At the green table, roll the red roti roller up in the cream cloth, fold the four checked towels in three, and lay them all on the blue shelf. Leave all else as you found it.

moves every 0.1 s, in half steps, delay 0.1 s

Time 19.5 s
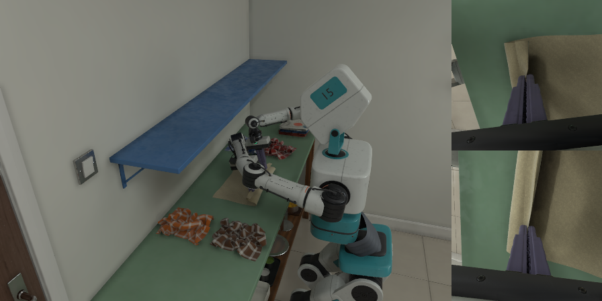C526 R543737678525596490410527535002e600666698 L523738626525596490410527535002e521677559

R495508502501500498500 L495510502
L498502499
R502500501500500500500
hold
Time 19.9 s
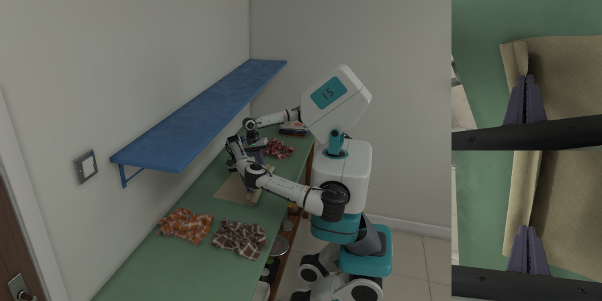C526 R542739679527596489411529535002e597667697 L522740626527596489411529534002e522679561

hold
R497500503500500500518 L496500500500500500518
R492500503500500500536 L493500501500500500536
R490500504 L490500504
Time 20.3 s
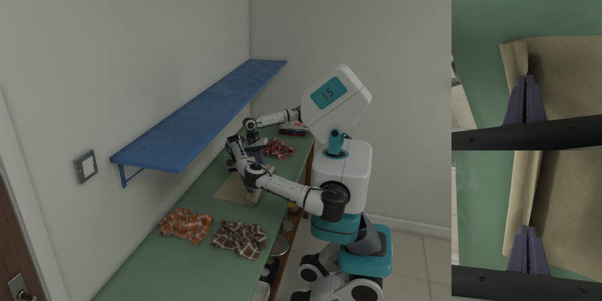C526 R542739679527596489411529535002e598667697 L521740626527596490411529534002e522679561

R487498505 L487498505
R488496503 L489494506
R488490503 L490490504499500502500
R488482503504500506500 L490484504501500507500
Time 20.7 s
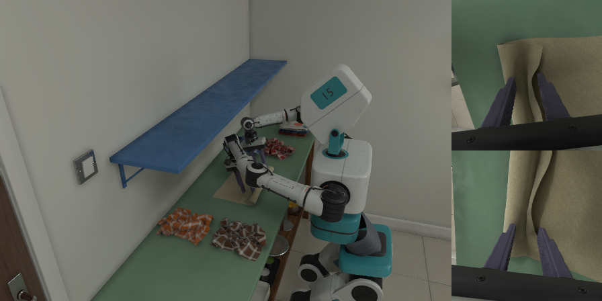C526 R540739680527596489411530535038e595667696 L519739627527596489411529534038e524679563

R488474503505500513500 L489476506505500513500
R490464504506498518500 L490464504508500517500e488462477
R491462505507498520500 L492460503507500518500
R495474502505500513500 L496474500505500513500
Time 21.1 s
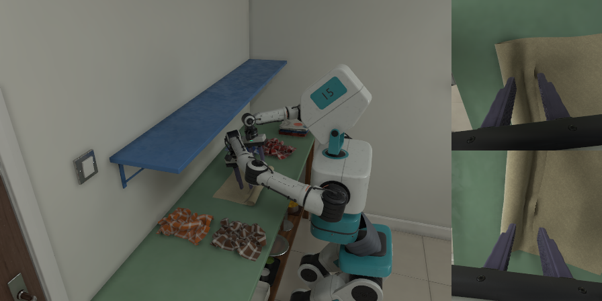C526 R537733681520598492409521535038e598665697 L517734628519598492409521535038e523674561

hold
hold
hold
L500500500
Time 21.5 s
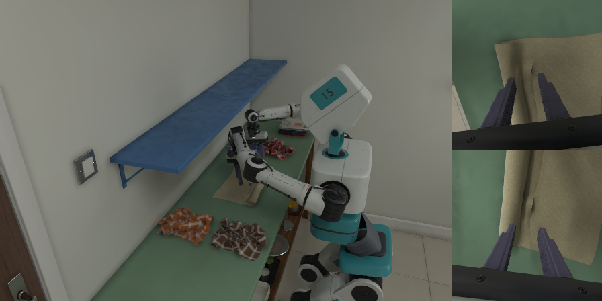C526 R536730681514599495408515536038e601663697 L516730628513599495408514536038e522670558

R500502500
Re500492500 L500502500e499498502
Re501486503 Le498494499
Re501484503 L500502500e497488501
